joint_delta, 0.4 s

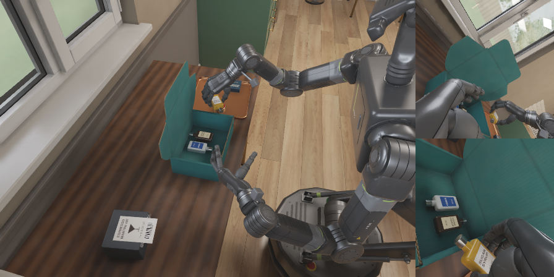R joints 57 19 -28 103 34 -92 -4, 590 -127 843, 17 -14 -98, 79 61 5, 39, tips 16 17 124, 21 72 126, 4 71 125, -13 71 121, -27 67 110. L joints 13 12 20 117 93 -68 40, 459 173 907, 1 -99 13, -100 0 3, 96, tips 15 12 123, 21 -106 124, 4 -106 125, -13 -107 122, -28 -104 102. Torso joints 172. Base. Camera 387 760 1590, 18 -66 -73, -97 -25 -2

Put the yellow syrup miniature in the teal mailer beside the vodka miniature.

R567429429395588560394485t500515497i500492498m500495499r500499500l500500500 L500500500501500500501500 B500500500
